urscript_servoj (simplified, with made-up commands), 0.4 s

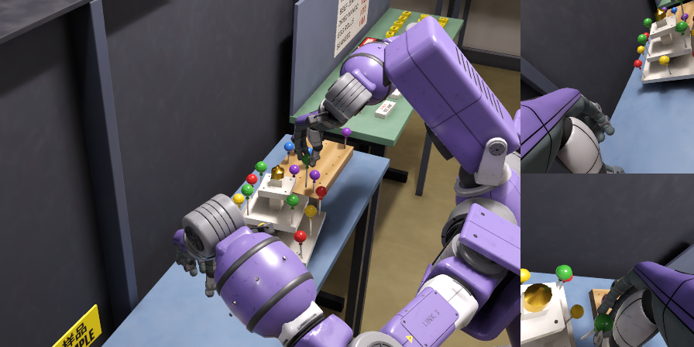R joints 154 30 -96 116 85 -105 116, 484 -85 211, 0 0 -100, 82 -58 0, 19, tips 15 30 124, 24 63 125, 6 63 125, -10 43 56. L joints 142 81 -83 98 109 -79 -20, 489 360 216, 0 0 -100, -77 64 0, 42, tips 15 -18 124, 24 -75 126, 6 -75 126, -10 -41 66. Torso joints 299. Camera 50 1063 980, 36 -75 -55, -90 -44 2
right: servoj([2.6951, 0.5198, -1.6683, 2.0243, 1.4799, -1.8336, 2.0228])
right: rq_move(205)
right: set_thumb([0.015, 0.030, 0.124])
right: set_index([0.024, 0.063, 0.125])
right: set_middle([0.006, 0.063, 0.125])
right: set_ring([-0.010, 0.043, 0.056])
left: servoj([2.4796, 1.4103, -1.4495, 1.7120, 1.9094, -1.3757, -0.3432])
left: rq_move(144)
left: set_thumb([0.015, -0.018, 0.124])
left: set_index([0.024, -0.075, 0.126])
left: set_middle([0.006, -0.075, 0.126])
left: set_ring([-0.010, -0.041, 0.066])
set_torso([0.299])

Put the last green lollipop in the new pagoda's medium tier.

right: servoj([2.7004, 0.5113, -1.6595, 2.0168, 1.4902, -1.8377, 2.0214])
right: rq_move(244)
right: set_thumb([0.015, 0.038, 0.121])
right: set_index([0.024, 0.060, 0.124])
right: set_middle([0.006, 0.059, 0.124])
left: rq_move(143)
left: set_index([0.024, -0.076, 0.126])
left: set_ring([-0.010, -0.041, 0.065])
